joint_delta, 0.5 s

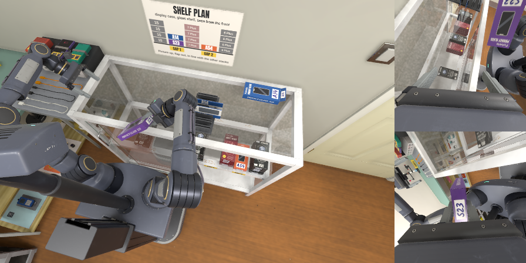R joints -6 -3 5 104 31 85 23, 308 -76 1262, -17 75 -64, -31 -66 -69, 30. L joints 35 13 26 75 14 95 -86, 435 266 1241, 1 -65 -76, -98 -16 12, 110. Torso joints 571. Base. Camera -26 -379 1949, 43 11 -90, 23 -97 -1

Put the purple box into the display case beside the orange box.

R638419322616519620363495 L468542446366330543596500 B500500500
